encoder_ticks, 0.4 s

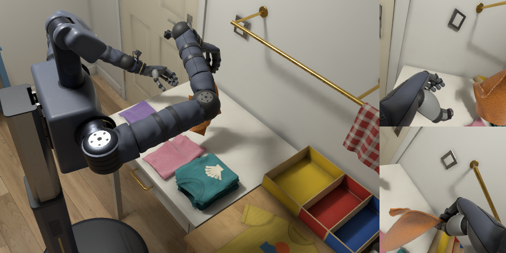R joints 98 0 -77 81 54 -95 47, 575 86 1190, 14 -28 -95, 93 38 2, 0, tips 15 40 125, 20 53 126, 4 51 126, -13 47 122, -27 49 109. L joints 19 79 -50 102 15 12 124, 519 317 964, 26 -85 -45, -96 -28 -2, 57, tips 15 -11 125, 21 -83 125, 4 -83 126, -13 -84 122, -28 -85 110. Torso joints 752. Base. Camera -91 -1002 2095, 35 63 -69, 90 -44 6
3160,2053,1170,2972,2665,966,2583,0,15,40,125,20,53,126,4,51,126,-13,47,122,-27,49,109,2259,2950,1484,3207,2221,2180,3462,57,15,-11,125,21,-83,125,4,-83,126,-13,-84,122,-28,-85,110,752,0,0,2048

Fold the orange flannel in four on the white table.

3161,2052,1170,2972,2665,966,2583,0,18,68,114,19,36,120,5,44,122,-13,47,122,-27,49,109,2259,2950,1484,3208,2222,2180,3462,57,16,-10,124,20,-83,125,4,-83,126,-12,-84,121,-27,-85,110,752,0,0,2048
